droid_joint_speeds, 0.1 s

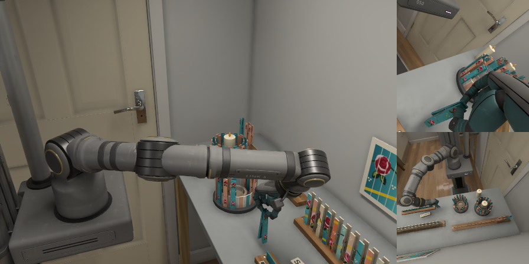R joints 51 76 63 38 -28 103 -118, 498 -203 106, 0 0 -100, -21 98 0, 2, tips 15 28 90, 15 47 91, 5 38 53. Torso joints 586. Base. Camera 158 -752 634, 27 86 -43, 95 -30 -2

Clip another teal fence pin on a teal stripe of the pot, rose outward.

[0.03, -0.39, 0.16, 0.84, 0.24, -0.41, 0.54, 1.00, 0.000, 0.000, 0.000, 0.000, 0.000, 0.000, 0.000, 0.000, 0.000, 0.000, 0.000, 0.000, 0.00]
